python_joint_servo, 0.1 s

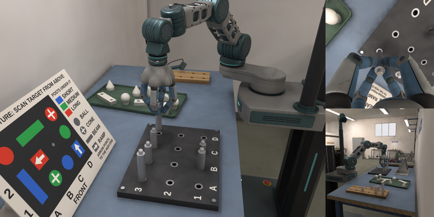R joints 22 -81 41 62 0 77 -27, 466 352 123, 0 0 -100, 7 100 0, 16, tips 0 -18 156, 18 0 157, 0 17 157, -17 0 157. Torso joints 578. Base. Camera 296 1174 571, 16 -87 -47, -98 -19 0
arm.servo_j([0.392, -1.414, 0.718, 1.079, -0.006, 1.346, -0.473])
arm.gripper.move(0.016)
arm.move_thumb(0.000, -0.018, 0.156)
arm.move_index(0.018, 0.000, 0.157)
arm.move_middle(0.000, 0.017, 0.157)
arm.move_ring(-0.017, 0.000, 0.157)
torso.move(0.578)
base.move(0.000, 0.000, 0.000)

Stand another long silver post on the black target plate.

arm.servo_j([0.397, -1.417, 0.718, 1.083, -0.008, 1.342, -0.473])
arm.gripper.move(0.002)
arm.move_thumb(0.000, -0.008, 0.151)
arm.move_index(0.000, 0.000, 0.148)
arm.move_middle(0.000, 0.000, 0.148)
arm.move_ring(0.001, 0.000, 0.147)
